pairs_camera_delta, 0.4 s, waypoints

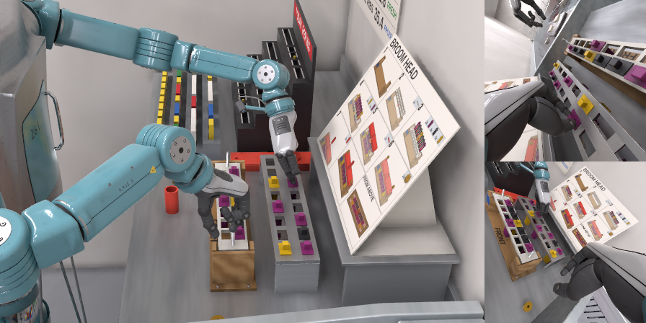R -30 113 1150, -1 85 52, 88 -24 41, 9, tips 15 30 124, 16 64 125, 6 44 74. L 109 31 1482, 28 81 51, -5 -52 85, 1, tips 15 -34 124, 16 -57 126, 6 -43 73. Base. Camera 899, 2 -85 -52

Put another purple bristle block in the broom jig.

R: position x=+0 y=+0 z=+0 grip=-1 thumb thumb_x=+0 thumb_y=-1 thumb_z=+0 index index_x=+0 index_y=+1 index_z=+0 middle middle_x=+0 middle_y=+0 middle_z=+0 | L: position x=+0 y=-61 z=-38 grip=-1 thumb thumb_x=+0 thumb_y=-9 thumb_z=-3 index index_x=+1 index_y=+9 index_z=-3 middle middle_x=+0 middle_y=+0 middle_z=-4 | base forward=+0 left=+0 turn_left=+0.0
